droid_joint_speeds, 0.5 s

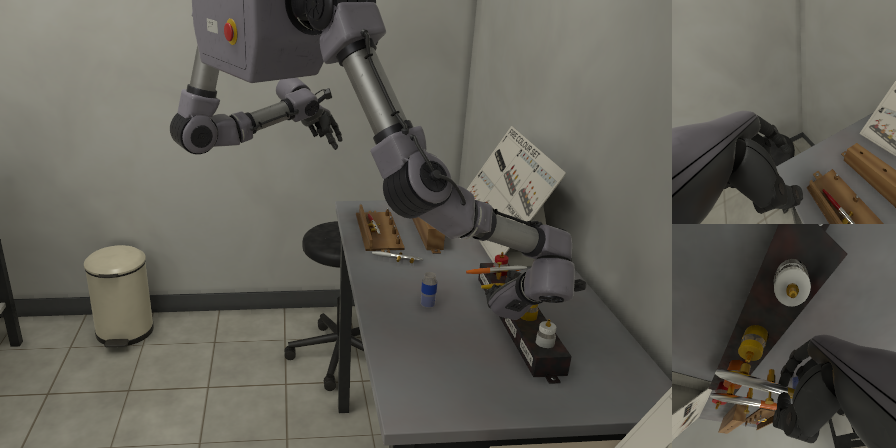R joints -3 38 63 96 -76 93, 363 -395 122, 50 86 -6, -28 10 -95, 1, tips 15 33 107, 21 53 110, 5 45 62, -12 43 56, -28 40 50. L joints -23 1 124 -14 -58 63, 388 301 253, 36 -30 -88, -64 -77 0, 28, tips 15 -17 125, 23 -76 126, 5 -43 74, -11 -40 66, -27 -38 59. Torso joints 718. Base. Camera -632 -1209 826, 51 75 -42, 83 -56 1

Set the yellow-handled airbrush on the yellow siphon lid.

[0.02, -0.02, -0.02, -0.09, -0.02, 0.06, 0.99, 0.000, 0.000, 0.000, 0.000, 0.000, 0.000, 0.000, 0.000, 0.000, 0.000, 0.000, 0.000, 0.000, 0.000, 0.000, 0.00, 0.00, 0.00, 0.00, 0.00, 0.00, 0.71, 0.000, 0.000, 0.000, 0.000, 0.000, 0.000, 0.000, 0.000, 0.000, 0.000, 0.000, 0.000, 0.000, 0.000, 0.000, 0.000, 0.000, 0.000, 0.000]
